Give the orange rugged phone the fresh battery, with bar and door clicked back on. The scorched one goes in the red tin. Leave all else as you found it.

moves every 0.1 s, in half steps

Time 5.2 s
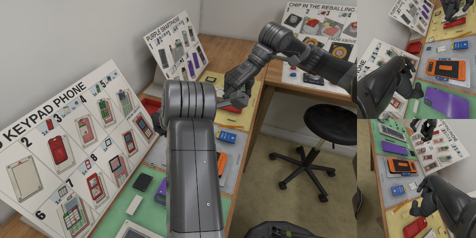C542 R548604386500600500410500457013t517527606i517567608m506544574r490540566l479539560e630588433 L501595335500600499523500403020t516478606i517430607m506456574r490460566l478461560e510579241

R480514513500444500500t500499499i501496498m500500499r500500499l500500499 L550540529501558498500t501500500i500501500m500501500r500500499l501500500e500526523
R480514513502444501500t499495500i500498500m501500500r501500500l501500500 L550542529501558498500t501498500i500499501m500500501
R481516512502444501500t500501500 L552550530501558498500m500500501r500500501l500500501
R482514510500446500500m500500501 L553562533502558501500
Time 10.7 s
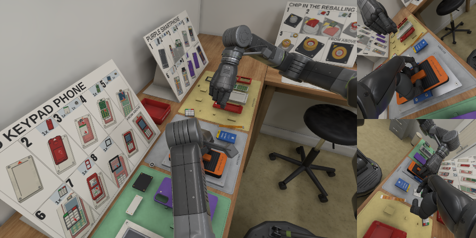C542 R540610391500600500459500409009t517530606i518564608m506543574r490540566l479539560e615594429 L517629349500600501460501408007t520470607i526439609m506456565r491459558l479459553e513599253

L506492494
L506490494t500484492i495516490m500499498r499499499l500499499e497490501
L506490494
L506492494
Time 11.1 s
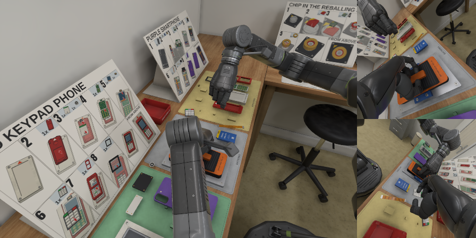C542 R540609391500600500459500409009t517530606i518564608m506543574r490540566l479539560e615594429 L517627349500600501460501408007t518469607i525439609m506455563r490458556l478458551e513598253

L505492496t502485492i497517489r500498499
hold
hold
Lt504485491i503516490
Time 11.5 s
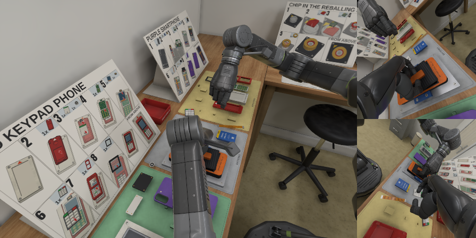C542 R540609391500600500459500409009t517530606i518564608m506543574r490540566l479539560e615594429 L518627349500600501459501409007t518469607i518439609m506455563r490457556l478458551e513598253

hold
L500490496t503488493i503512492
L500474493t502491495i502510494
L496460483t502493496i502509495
